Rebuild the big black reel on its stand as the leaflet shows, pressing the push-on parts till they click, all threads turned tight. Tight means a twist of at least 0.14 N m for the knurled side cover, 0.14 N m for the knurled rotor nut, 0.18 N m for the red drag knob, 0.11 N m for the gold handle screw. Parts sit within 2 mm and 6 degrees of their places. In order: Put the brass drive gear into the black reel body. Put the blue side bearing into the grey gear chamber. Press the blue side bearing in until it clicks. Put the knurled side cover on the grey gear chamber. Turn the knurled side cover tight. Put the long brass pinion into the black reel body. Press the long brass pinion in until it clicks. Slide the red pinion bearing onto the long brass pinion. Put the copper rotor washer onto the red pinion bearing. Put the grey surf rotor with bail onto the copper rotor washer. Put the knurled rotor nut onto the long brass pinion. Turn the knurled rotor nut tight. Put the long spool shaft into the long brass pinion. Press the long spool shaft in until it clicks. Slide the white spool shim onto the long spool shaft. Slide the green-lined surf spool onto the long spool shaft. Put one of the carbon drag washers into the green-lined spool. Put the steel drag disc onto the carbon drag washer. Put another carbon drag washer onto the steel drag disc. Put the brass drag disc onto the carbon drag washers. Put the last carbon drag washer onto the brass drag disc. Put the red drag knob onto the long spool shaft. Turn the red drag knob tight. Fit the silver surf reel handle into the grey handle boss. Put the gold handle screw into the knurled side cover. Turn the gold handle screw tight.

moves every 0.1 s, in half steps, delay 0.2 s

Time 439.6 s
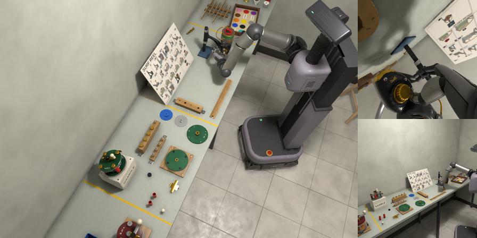C560 R568848583542500591410509542034t504519603i520565605m506566605r492534555e603778549

R482520509t511502500
R478508509t505505500
R478498509t501507500
R482488509t499508500
R485480508t497508500
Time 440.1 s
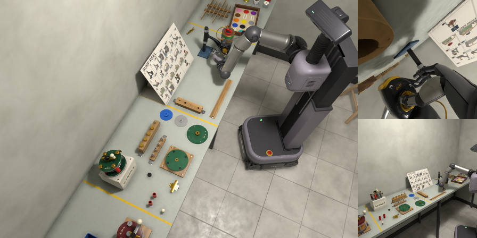C560 R567853584543500590410509543049t520503604i520565605m506566605r492534555e601783550

R494472504t496508500
R503470499t493507500
R514472494t491504501
R523478489t489499501
R527488487t487495501
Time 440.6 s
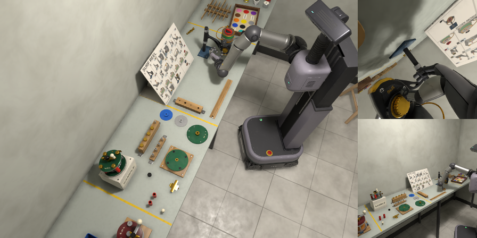C560 R564850585543500590410508542036t524516604i520565605m506566605r492534555e602781550

R529498488t487490501
R529508488t489485501
R523518489t495483501
R514526494t501484501
R505530498t507488501e490526502
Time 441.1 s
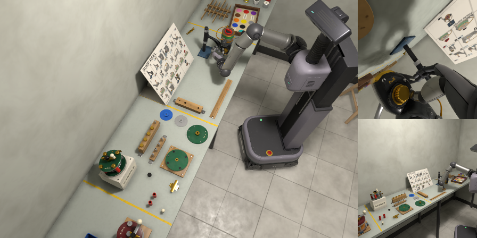C560 R568848583543500590410508542031t505522603i520565605m506566605r492534555e603778549

R494526504t510494501e491526504
R485520508t513500501e492524507
R477512511t512506501
R474502511t510511501
R476492512t505515500
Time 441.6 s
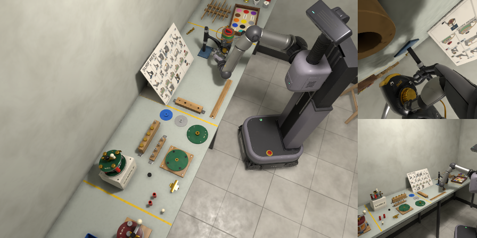C560 R569852583543500590410509543053t507500604i520565605m506566605r492534555e601782549

R482482509t499517500
R491474504t496516499
R503470499t491512499
R513472493t490506499
R521480490t492501500
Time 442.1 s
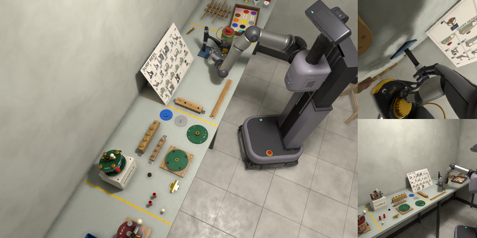C560 R564851585543500590410508543038t524514604i520565605m506566605r492534555e601782550

R524490488t493497501
R527498487t495493502
R524510488t497490502
R521518490t501487502
R514526494t504485502
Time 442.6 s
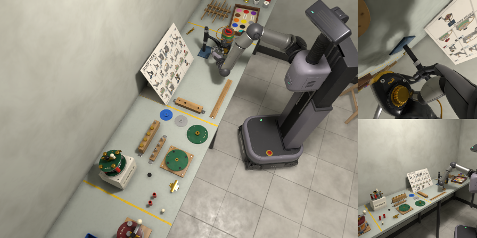C560 R567848584543500591410509542028t509525602i520565605m506566605r492534555e603778550

R508528497t509484502e490524502
R504524500t514485502
Rt518490502
Rt518498501
R502504505t512504501
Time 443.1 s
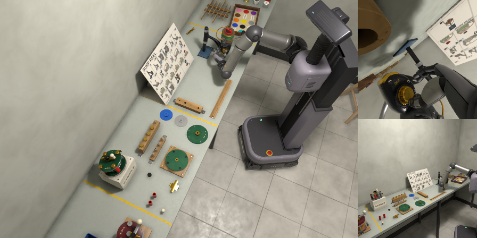C560 R569851582543500590410509543045t502507603i520565605m506566605r492534555e602781549

Rt506507500
Rt498508500
Rt493507500
hold
R499498497t492505500
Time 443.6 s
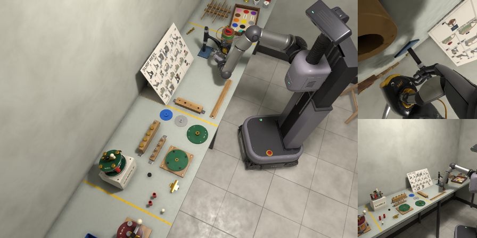C560 R569852583543500590410509543045t520508604i520565605m506566605r492534555e602782549

Rt492506499
Rt491507499
Rt491507499
Rt490508499
Rt490509499
Rt489509499
R494496499t489510498
R487500503t489510498
R480500508t488511498
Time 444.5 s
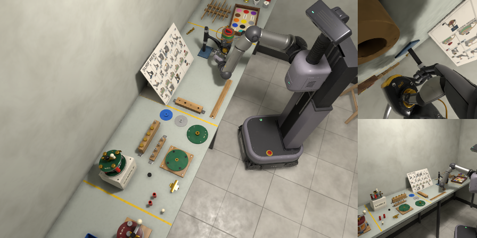C560 R569853583543500590410509543043t516510605i520565605m506566605r492534555e601782549

R475496510t488513498
R472488511
R478478509t487513497
R487470504t486507497
R501472498t499497500
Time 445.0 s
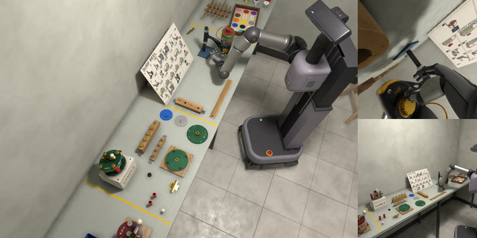C560 R565853585543500590410508542033t512520604i520565605m506566605r492534555e601784549

R507474495t507492502
R515478492t509491502
R521484490
R526494489t505494501
R527504487t505491501e499500502
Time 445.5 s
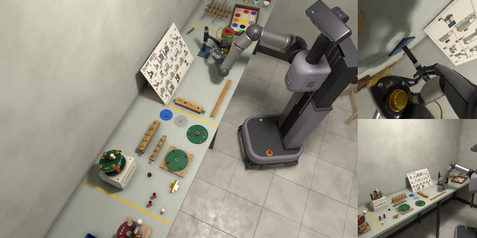C560 R565848584542500591410509542033t509519603i520565605m506566605r492534555e602780550

R524516488t506489501
R518524491t508488502
R512530499t511487502
R502530505t514492501
R490526511t514498501
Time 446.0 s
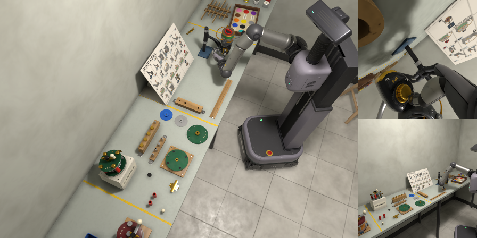C560 R569849582543500590410509542041t505511604i520565605m506566605r492534555e602779549

R482516513t509504500
R478504513t503506500
R479492510t500507500
R483482507t498506500
R491476504t497506500
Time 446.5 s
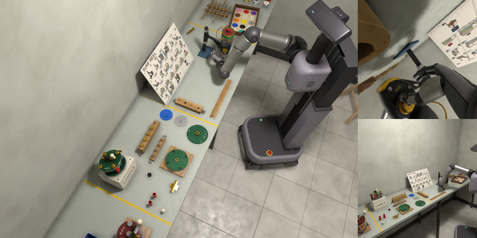C560 R566853584543500590410509543045t521507604i520565605m506566605r492534555e601783549

R497472501t495504500
R508472497t493502500
R518474491t491499501
R524482488t489496501e509482505
R530492486t488492501
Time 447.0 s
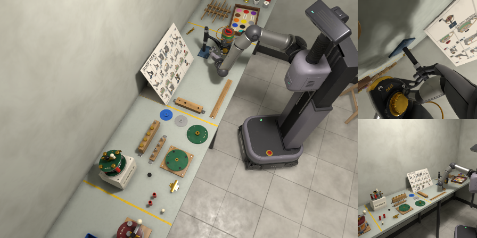C560 R564849585543500591410508542034t521519604i520565605m506566605r492534555e602781549

R530502486t488487501
R527514487t492483501
R518522491t499483501
R508528497t504486501
R498528504t508491501
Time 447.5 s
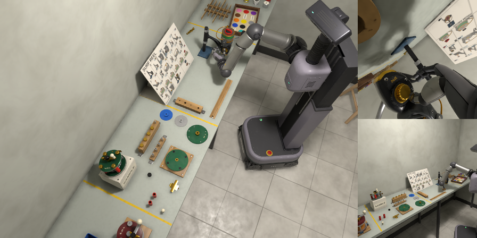C560 R569848583543500591410509542037t503516604i520565605m506566605r492534555e603778550

R491524509t511496501
R483516512t512502501
R479506514t512507501
R478496513t509512501
R481486515t505515500
